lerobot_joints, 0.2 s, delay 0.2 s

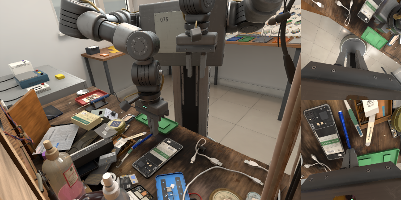R joints 102 1 -111 99 -68 8 32, 468 -15 44, 0 0 -100, -41 -91 0, 1. L joints 124 18 -96 133 -70 27 24, 359 107 215, 0 -1 -100, -8 -100 1, 28. Torso joints 619. Base. Camera 915 199 425, -80 -38 -47, -37 92 -11
{"right_j1.pos": 101.7, "right_j2.pos": 0.8, "right_j3.pos": -110.6, "right_j4.pos": 99.0, "right_j5.pos": -67.9, "right_j6.pos": 8.4, "right_j7.pos": 32.0, "right_grip.pos": 1, "left_j1.pos": 124.3, "left_j2.pos": 17.9, "left_j3.pos": -96.1, "left_j4.pos": 133.2, "left_j5.pos": -69.6, "left_j6.pos": 26.5, "left_j7.pos": 23.8, "left_grip.pos": 26, "t1.pos": 618.8, "forward.pos": 0.0, "left.pos": 0.0, "turn_left.pos": 0.0}

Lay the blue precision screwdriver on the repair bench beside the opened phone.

{"right_j1.pos": 99.1, "right_j2.pos": 0.3, "right_j3.pos": -112.0, "right_j4.pos": 97.8, "right_j5.pos": -66.9, "right_j6.pos": 6.1, "right_j7.pos": 31.3, "right_grip.pos": 0, "left_j1.pos": 124.3, "left_j2.pos": 17.9, "left_j3.pos": -96.1, "left_j4.pos": 133.2, "left_j5.pos": -69.6, "left_j6.pos": 26.5, "left_j7.pos": 23.8, "left_grip.pos": 26, "t1.pos": 618.8, "forward.pos": 0.0, "left.pos": 0.0, "turn_left.pos": 0.0}
